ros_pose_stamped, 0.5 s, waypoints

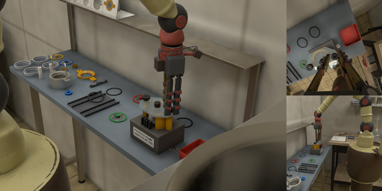R 481 -271 152, 0 0 -100, -70 -72 0, 32. Camera -467 -687 748, 78 41 -48, 47 -88 0
pose: {position: {x: 0.4812, y: -0.2714, z: 0.1524}, orientation: {x: -0.926, y: 0.377, z: 0.002, w: 0.001}}
gripper: {position: 0.0318}

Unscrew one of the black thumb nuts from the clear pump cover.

pose: {position: {x: 0.4803, y: -0.2721, z: 0.1527}, orientation: {x: -0.716, y: 0.698, z: 0.000, w: 0.000}}
